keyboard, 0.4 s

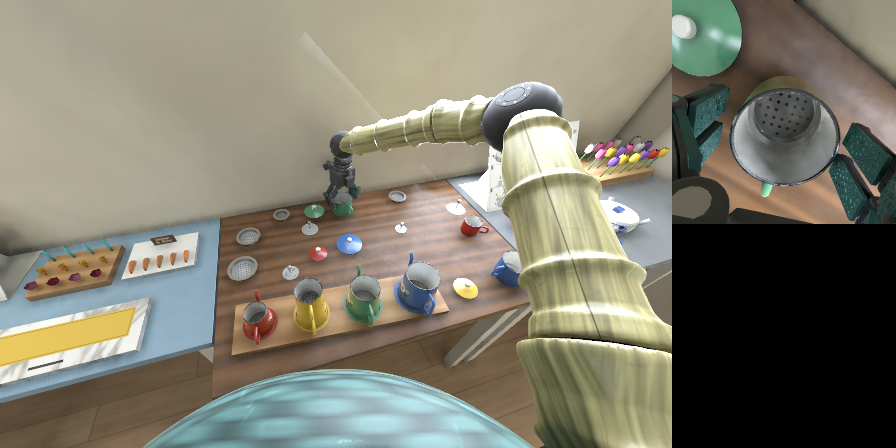R 23 630 755, 0 100 1, 82 -1 57, 97. Base. Camera 1490, 0 71 70, 100 0 0

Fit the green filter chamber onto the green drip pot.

> d1 x29
